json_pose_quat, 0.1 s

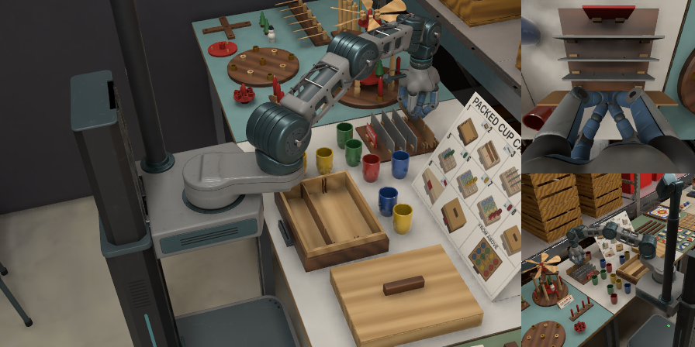R 690 221 83, 0 0 -100, 71 71 0, 5, tips 0 -11 156, 11 0 157, 0 12 157, -12 0 157. Base. Camera -40 -1197 1142, 14 77 -63, 97 -24 -7
{"arm": {"position": [0.690, 0.221, 0.083], "rotation": [0.001, 0.381, 0.924, 0.001], "gripper": 0.005, "thumb": [0.000, -0.011, 0.156], "index": [0.011, 0.000, 0.157], "middle": [0.000, 0.012, 0.157], "ring": [-0.012, 0.000, 0.157]}, "base": [0.000, 0.000, 0.000]}

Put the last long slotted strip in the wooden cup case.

{"arm": {"position": [0.677, 0.209, 0.125], "gripper": 0.000, "thumb": [0.000, -0.001, 0.151], "index": [-0.007, 0.000, 0.147], "middle": [0.000, -0.005, 0.147], "ring": [0.005, 0.000, 0.147]}}
